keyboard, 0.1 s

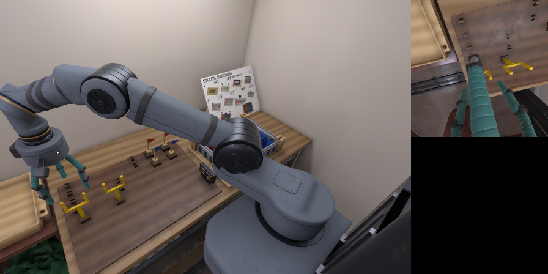R -400 553 397, 1 100 -1, 38 0 93, 98. Base. Camera 719, 4 63 78, 100 -6 0

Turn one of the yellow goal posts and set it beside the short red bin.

> a1 f10
